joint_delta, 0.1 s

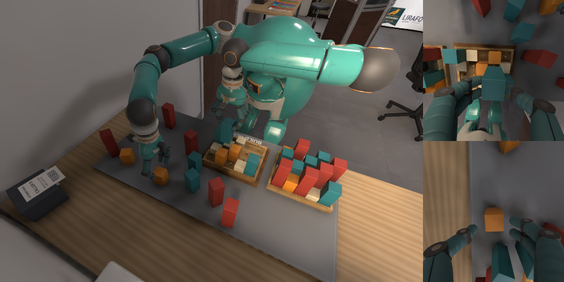R joints 106 48 -70 63 -92 90 28, 644 -183 859, 1 0 -100, -98 -18 -1, 54, tips 0 -36 145, 12 35 147, -12 35 147. L joints 132 39 -82 99 -70 86 0, 427 -31 962, -1 1 -100, 5 -100 -1, 33, tips 0 25 145, 12 -25 146, -12 -25 146. Torso joints 394. Base. Camera 900 151 1406, -61 -31 -73, -48 88 2

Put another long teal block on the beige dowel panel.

R500500500499500500500501i500500500m500500500 L483495490509481484507485t500484495i500512496m500512496 B500500500
